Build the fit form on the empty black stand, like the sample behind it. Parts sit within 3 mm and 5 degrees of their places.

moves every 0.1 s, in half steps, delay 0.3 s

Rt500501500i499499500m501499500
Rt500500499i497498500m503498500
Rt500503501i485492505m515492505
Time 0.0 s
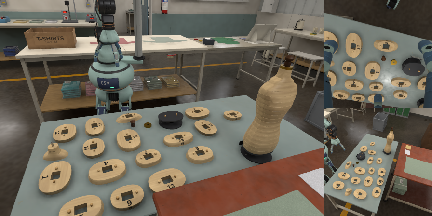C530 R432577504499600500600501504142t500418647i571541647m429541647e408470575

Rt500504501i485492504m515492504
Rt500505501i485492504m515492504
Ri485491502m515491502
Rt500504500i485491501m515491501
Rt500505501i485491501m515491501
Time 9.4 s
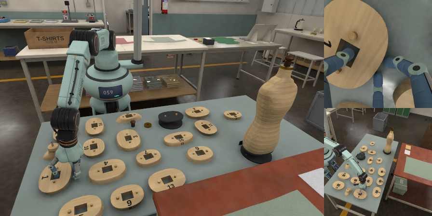C530 R411658389489599498595511529048t500446647i518511646m482511646e418549463

hold
Rt500505500i496498500m504498500
Rt500505500i496497500m504497500
Rt500505500i496497500m504498500
Rt500501500i496497500m504497500
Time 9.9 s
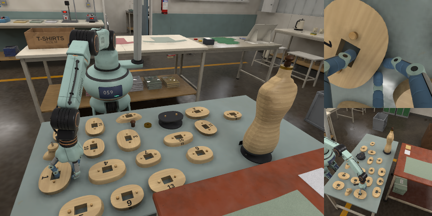C530 R411658389489599498595511529042t500450647i516509646m484509646e418548463

Rt500499500i496498500m504497500
Rt500498500i501500500m504497500
Rt500501500i499500500m501499500
Rt500510499i490494494m509494494
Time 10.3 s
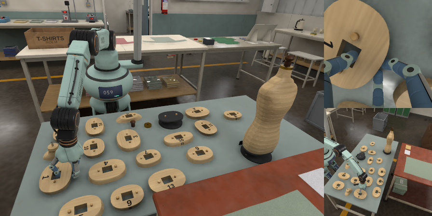C530 R411658389489599498595511529033t500453647i511507647m489507647e418548463

Rt500519497i480488487m518489487
Rt500525494i476486482m524486481
Ri480487484m521486483
Rt500525493i480486484m521486483
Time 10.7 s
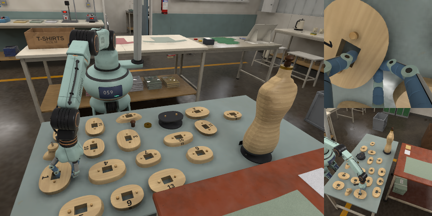C530 R411658389489599498595511529026t500454647i507505645m493505645e418548463

hold
Rm521485483
R500500500
R500498500
R500490500
R503478502499502502500
R517466515499506502500t500524494m520484484
R537456529500510500500
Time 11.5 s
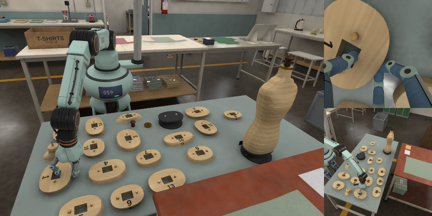C530 R411658389489599498595511529023t500456646i505505644m495505645e418548463

R556460547502518501500
R572468559502524501500
R580474566500528500500
R581480567500530500500
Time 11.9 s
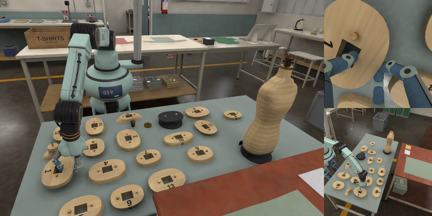C530 R415652392489599497596512525023t500456646i505505644m494505645e420540465

R580484566503532499500i481485485m519484484
R580486566503536499500
R579490567502538501500
R580490568500538500500
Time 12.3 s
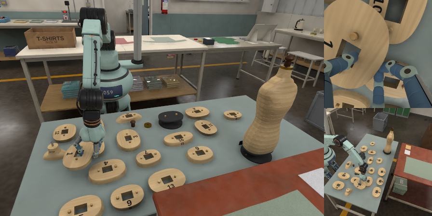C530 R432646405488599499599512505023t500456646i505505644m495505645e429527470

R583490568500540500500
R583492568503542499500
R583492568503544499500
R581492567500544500500
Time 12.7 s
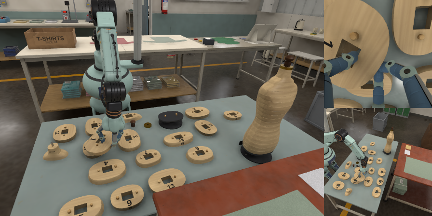C530 R447644418488599502597512481023t500455646i505504645m494504645e439519476

R581492567500542500500t500524493i482485485m518483484
R580494568503542499500
R579492567503540499500
R580492566500538500500
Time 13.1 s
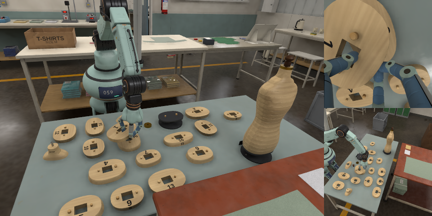C530 R465642433490599506587512452023t500455646i505504645m494504645e448515483

R581492567500538500500
R582494569503536499500
R581496567503532499500
R580496566500530500500
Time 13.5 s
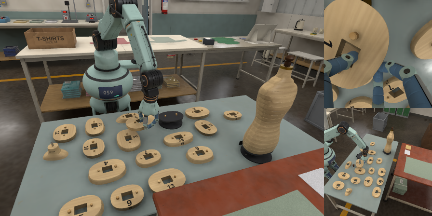C530 R485641449492599508565511425023t500455646i505504644m494504645e457512489

R574498563500526500500i483486486m518484485
R565500555503520499500
R553504543503514499500
R542504534501510498500
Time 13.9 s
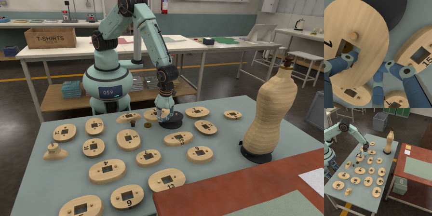C530 R503640464494599510544511411023t500455646i505504644m494504645e465511497

R528506524500508500500
R513508513
R506506506t500525493i484485487m517483485
R502502501501500498500
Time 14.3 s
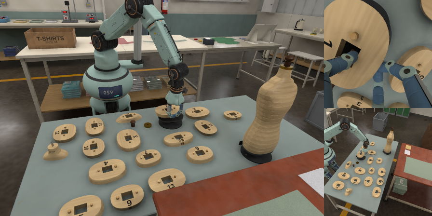C530 R516640474496599510533511406023t500455646i505504644m494504645e472513502

hold
R498498499
hold
hold
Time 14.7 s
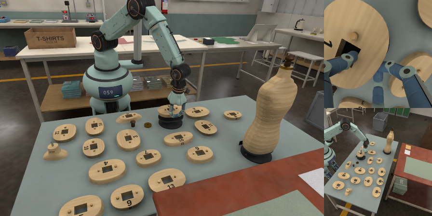C530 R518642476496599511531511406023t500455646i505504645m494504645e473514502

R500502500
R503504499
R504506498502498501500
R504508498i485486488
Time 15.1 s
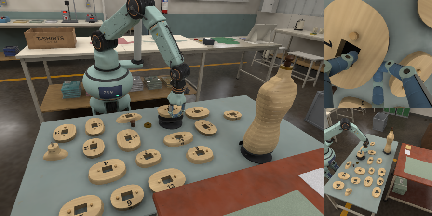C530 R518642476496599511531511406023t500455646i505504645m494504645e473514502

R501508498
R500508500
R500508500
R500508500
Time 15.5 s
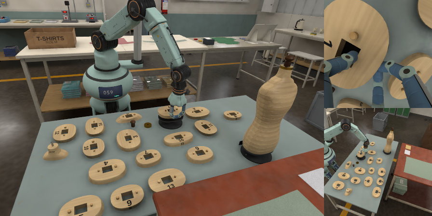C530 R518643475496599511532512406023t500455646i505504645m494504645e474516502

R500508500i486486488m516483486
R500508500
R500508500
R501508498
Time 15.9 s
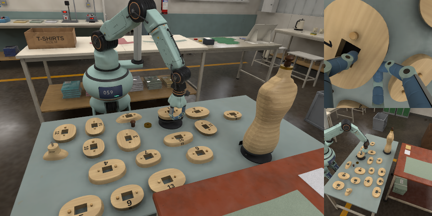C530 R518645476496599511532512406023t500455646i505504645m494504645e475517501

R499506497
hold
R500500500
hold
